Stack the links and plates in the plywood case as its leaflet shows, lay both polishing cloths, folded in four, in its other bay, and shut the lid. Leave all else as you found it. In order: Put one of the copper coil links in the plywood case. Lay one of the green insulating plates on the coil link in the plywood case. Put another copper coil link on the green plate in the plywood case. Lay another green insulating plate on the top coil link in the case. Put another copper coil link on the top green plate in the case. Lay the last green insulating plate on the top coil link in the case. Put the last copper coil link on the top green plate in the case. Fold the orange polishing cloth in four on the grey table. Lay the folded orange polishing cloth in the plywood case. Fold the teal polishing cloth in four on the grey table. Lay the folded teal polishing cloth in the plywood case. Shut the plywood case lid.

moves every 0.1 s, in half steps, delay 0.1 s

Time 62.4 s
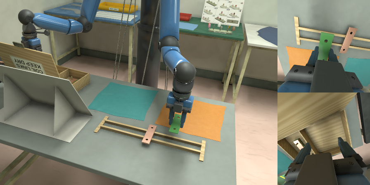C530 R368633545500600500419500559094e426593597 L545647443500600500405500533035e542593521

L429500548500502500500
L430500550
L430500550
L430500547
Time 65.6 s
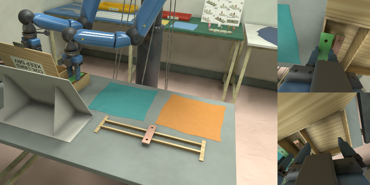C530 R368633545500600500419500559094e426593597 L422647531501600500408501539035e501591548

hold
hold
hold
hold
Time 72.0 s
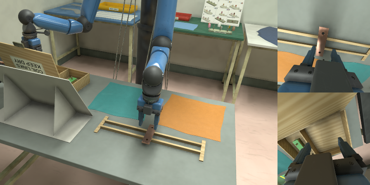C530 R368633545500600500419500559094e426593597 L520655445500600501405499531054e534594524

L502500499
hold
hold
hold
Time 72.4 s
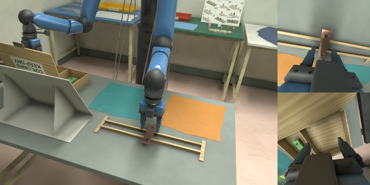C530 R368633545500600500419500559094e426593597 L522657444500600500405500531054e534594523

L498514494
L496528488
L498530491
L500526497
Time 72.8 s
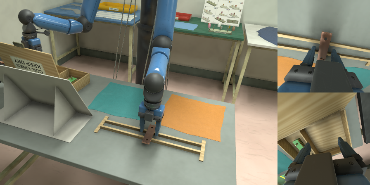C530 R368633545500600500419500559094e426593597 L521661443500600500405500531054e534593521

L500514500
hold
hold
L500500500500500500468
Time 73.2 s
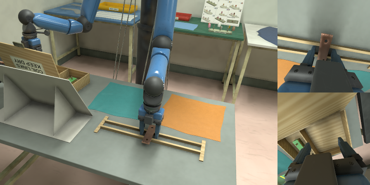C530 R368633545500600500419500559094e426593597 L521663443500600500405500531054e534593521

hold
hold
hold
hold
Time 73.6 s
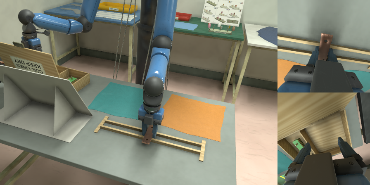C530 R368633545500600500419500559094e426593597 L521664443500600500405500531032e534593520

hold
L500486500
L500462500
L490440507
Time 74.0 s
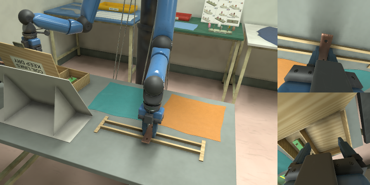C530 R368633545500600500419500559094e426593597 L521661442500600500405500531032e534593521

L474426522
L457436540500502500500
L444464552
L436486555500502500500
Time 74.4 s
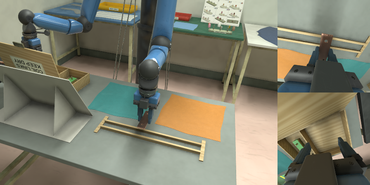C530 R368633545500600500419500559094e426593597 L514648449500600500405500532032e533594525

L434496555
L433500558500502500500
L434500559
L435498556501502502500
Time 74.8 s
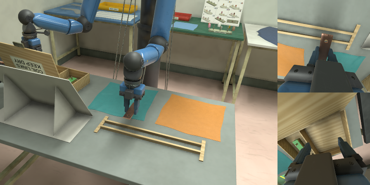C530 R368633545500600500419500559094e426593597 L501647460500600499406501533032e531597534

L435498556
L433500558500502500500
L433500558
L435498556
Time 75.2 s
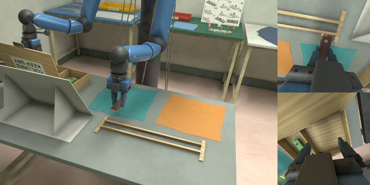C530 R368633545500600500419500559094e426593597 L485647475501600499406501534032e529598540

L436498558501502502500
L434498559
L435498556
L435498556500502500500
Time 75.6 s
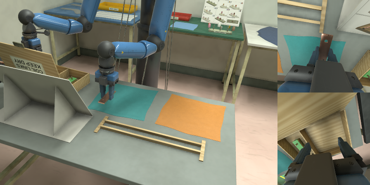C530 R368633545500600500419500559094e426593597 L470647488500600499406501535032e527598544

L433498558
L433498558501502502500
L435498556
L435498556501502502500
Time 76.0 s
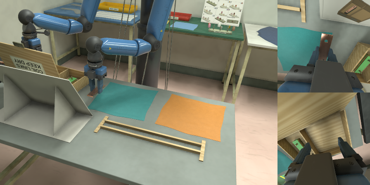C530 R368633545500600500419500559094e426593597 L456647501500600499407501536032e523598545

L433498558
L434498555500502500500
L435498556
L435498556501502502500
